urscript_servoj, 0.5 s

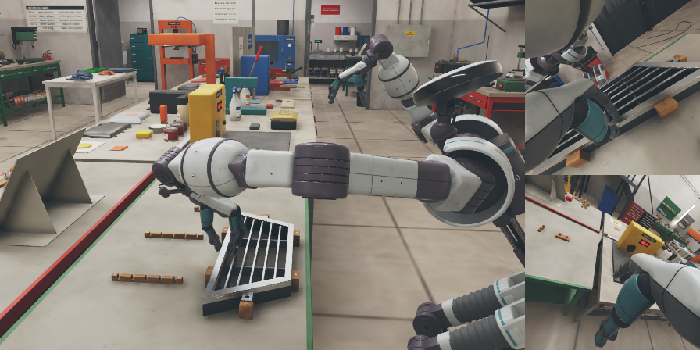R joints 105 71 -18 116 -98 111 -147, 582 -445 1196, 0 0 -100, 100 0 0, 119, tips 21 -14 152, 30 130 154, 6 130 155. L joints 151 55 -126 77 132 -116 -142, 663 486 931, -11 -2 -99, 94 32 -11, 11, tips 21 -41 153, 34 -74 155, 8 -73 155. Torso joints 293. Base. Camera 109 1454 1489, 40 -86 -31, -91 -42 0
servoj([1.8384, 1.2339, -0.3163, 2.0220, -1.7145, 1.9411, -2.5704]) # right
rq_move(0) # right
set_thumb([0.021, -0.014, 0.152]) # right
set_index([0.030, 0.130, 0.154]) # right
set_middle([0.006, 0.130, 0.155]) # right
servoj([2.6341, 0.9671, -2.1956, 1.3364, 2.3031, -2.0180, -2.4830]) # left
rq_move(230) # left
set_thumb([0.021, -0.041, 0.153]) # left
set_index([0.034, -0.074, 0.155]) # left
set_middle([0.008, -0.073, 0.155]) # left
set_torso([0.293])
set_base([0.000, 0.000, 0.0000])

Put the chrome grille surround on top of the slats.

servoj([2.6301, 0.9656, -2.1960, 1.3336, 2.3030, -2.0187, -2.4853]) # left
rq_move(211) # left
set_thumb([0.021, -0.036, 0.153]) # left
set_index([0.034, -0.079, 0.155]) # left
set_middle([0.008, -0.079, 0.154]) # left
set_base([0.000, 0.000, 0.0004])
